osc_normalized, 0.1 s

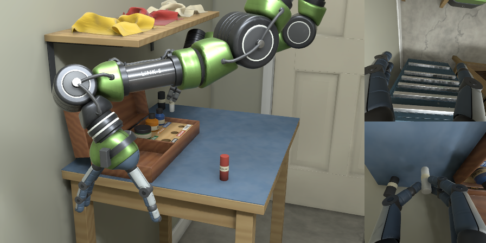R 636 -266 88, 38 9 -92, -23 97 0, 11, tips 0 -15 145, 12 14 146, -12 13 147. L 442 593 125, 0 0 -100, -100 0 0, 126, tips 0 75 145, 12 -74 147, -12 -74 147. Base. Camera 92 1270 559, 30 -90 -33, -95 -31 0

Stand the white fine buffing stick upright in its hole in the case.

[-0.094, 0.051, 0.025, -0.003, 0.000, 0.037, 1.00, 0.000, 0.001, -0.007, 0.000, 0.000, 0.000, 0.000, 0.000, 0.000, 0.000, 0.000, 0.000, 0.000, 0.000, 0.000, -1.00, 0.000, 0.000, 0.000, 0.000, 0.000, 0.000, 0.000, 0.000, 0.000, 0.000, 0.000, 0.000]
